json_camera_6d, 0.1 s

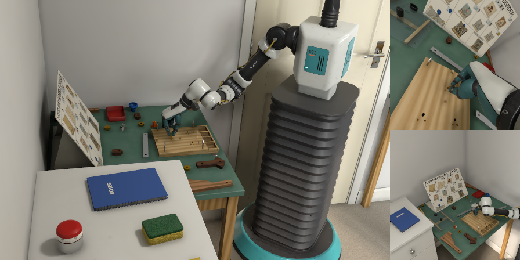R -100 11 1863, -6 86 50, -100 -2 -9, 0, tips 15 38 125, 16 54 126, 6 44 69, -10 41 61, -21 40 55. Base. Camera 978, 6 -87 -49
{"arm": {"position": [-0.100, 0.011, 1.863], "rotation": [0.071, 0.508, -0.859, -0.996, -0.015, -0.092], "gripper": 0.000, "thumb": [0.015, 0.038, 0.125], "index": [0.016, 0.054, 0.126], "middle": [0.006, 0.044, 0.069], "ring": [-0.010, 0.041, 0.061], "little": [-0.021, 0.040, 0.055]}, "base": [0.000, 0.000, 0.000]}

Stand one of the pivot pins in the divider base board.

{"arm": {"position": [-0.099, 0.015, 1.865], "rotation": [0.071, 0.507, -0.859, -0.996, -0.015, -0.092], "gripper": 0.000, "thumb": [0.016, 0.044, 0.123], "index": [0.017, 0.048, 0.124], "middle": [0.006, 0.044, 0.069], "ring": [-0.010, 0.041, 0.062], "little": [-0.021, 0.040, 0.055]}, "base": [0.000, 0.000, -0.001]}
